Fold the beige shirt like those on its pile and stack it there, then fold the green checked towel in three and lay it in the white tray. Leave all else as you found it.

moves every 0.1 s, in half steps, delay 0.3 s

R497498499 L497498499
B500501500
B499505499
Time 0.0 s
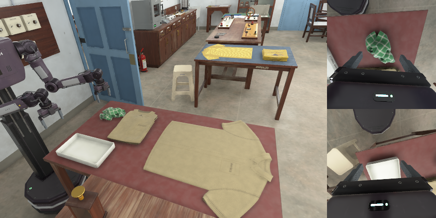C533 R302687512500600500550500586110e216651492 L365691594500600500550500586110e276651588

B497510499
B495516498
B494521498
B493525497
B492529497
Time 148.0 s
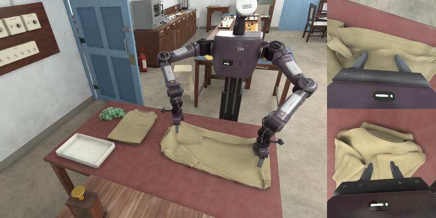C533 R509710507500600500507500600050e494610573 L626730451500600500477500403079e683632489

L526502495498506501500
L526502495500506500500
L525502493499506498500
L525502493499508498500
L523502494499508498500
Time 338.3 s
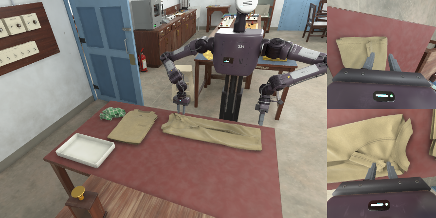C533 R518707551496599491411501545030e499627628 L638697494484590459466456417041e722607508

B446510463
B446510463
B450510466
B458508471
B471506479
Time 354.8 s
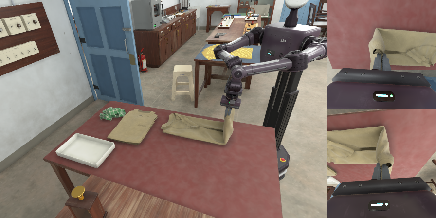C533 R599684531479592468593508463004e602620626 L588684503492600503407491537004e666596496

hold
L504500500
hold
hold
hold
B501499500
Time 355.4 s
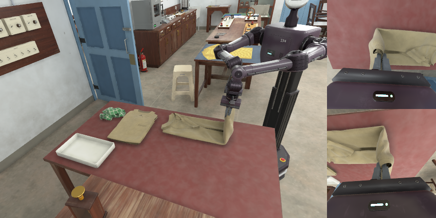C533 R599684531479592468593508463004e602620626 L588684502492600503407491537004e666596495

B507492500
B516481500
B525470500
L491502510 B532462500
B536458500
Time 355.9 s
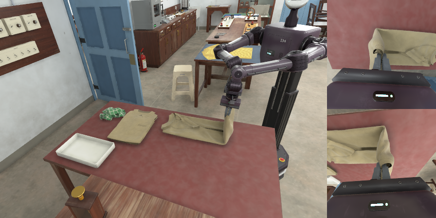C533 R594683533478592468593509463004e597620628 L583684504491600503407490537004e661596497

R500498504500500500500 B536458500
B532461500
B527467500
B519477500
B510489500
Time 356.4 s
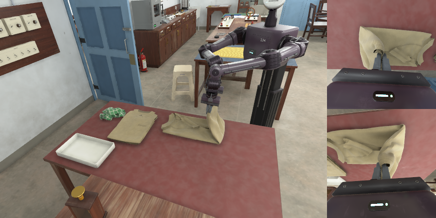C533 R565684545479592468593508463004e571620639 L553684516492600503407492537004e634596508

hold
hold
hold
hold
hold
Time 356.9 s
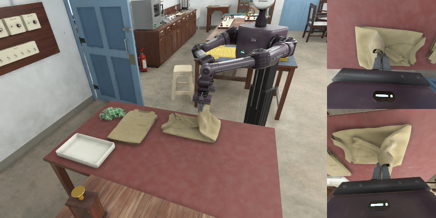C533 R561683547478592468593509463004e563620641 L549684518492600503407491537004e627596510

hold
hold
hold
hold
R503498501
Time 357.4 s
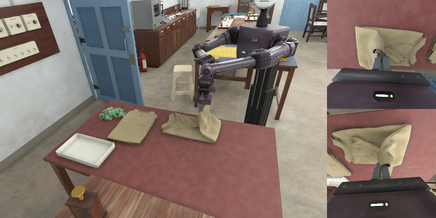C533 R560684547479592468592508463004e563620642 L548684518492600503407492537004e626596511

hold
hold
L503500503
R505498502 L505498502 B501499500
R509498501 L509498501
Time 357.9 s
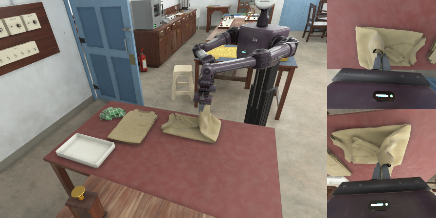C533 R560684547479592468592509463004e563620642 L549684518492600503407491537004e627596511

R509498501 L510498503 B503499500
R510498503 L511498502 B504498500
R511500500 L511498502 B505497500
R511500502 L513500501 B505497500
R514498503 L516498503 B506497500
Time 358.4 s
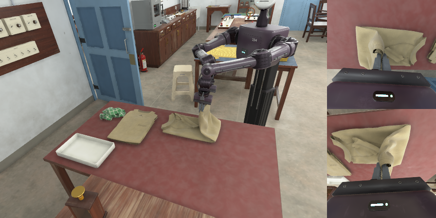C533 R560683547478592468592509463004e562620641 L549684518492600503407491537004e626596509

R518498502 L518498502 B506497500
R520498501 L520498501 B507496500
R520498501 L522498501 B508495500
R522498501 L522498501 B509495500
R522500502 L522498502 B509495500
